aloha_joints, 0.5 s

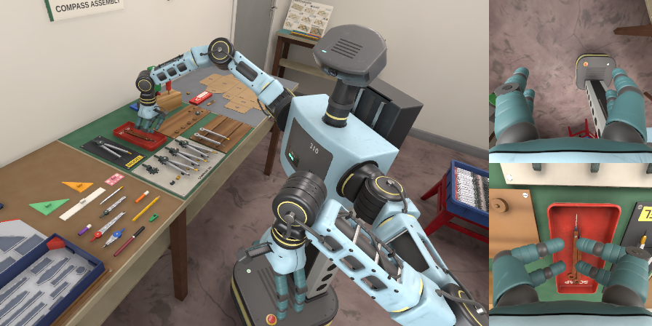R joints -45 130 2 69 141 -61 -59, 480 -543 35, 1 0 -100, 75 66 1, 12, tips 19 -15 109, 19 14 109, -19 14 109, -19 -14 109. L joints 91 72 -62 121 106 -115 142, 370 290 208, 0 0 -100, 0 -100 0, 112, tips 19 66 131, 19 -66 131, -19 -66 131, -19 66 131. Torso joints 598. Base. Camera 597 520 731, -37 -69 -62, -91 39 11
[1.592, 1.260, -1.075, 2.109, 1.854, -1.999, 2.481, 1.00, 0.019, 0.066, 0.131, 0.019, -0.066, 0.131, -0.019, -0.066, 0.131, -0.019, 0.066, 0.131, -0.788, 2.273, 0.032, 1.201, 2.453, -1.061, -1.027, 0.11, 0.019, -0.015, 0.109, 0.019, 0.014, 0.109, -0.019, 0.014, 0.109, -0.019, -0.014, 0.109, 0.598, 0.000, 0.000, 0.000]

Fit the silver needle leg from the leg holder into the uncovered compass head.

[1.591, 1.259, -1.076, 2.107, 1.851, -1.998, 2.480, 1.00, 0.019, 0.066, 0.131, 0.019, -0.066, 0.131, -0.019, -0.066, 0.131, -0.019, 0.066, 0.131, -0.033, 2.315, -0.590, 2.012, 2.193, -0.815, -0.756, 0.11, 0.019, -0.014, 0.109, 0.019, 0.014, 0.109, -0.019, 0.014, 0.109, -0.019, -0.014, 0.109, 0.599, 0.000, 0.000, 0.000]
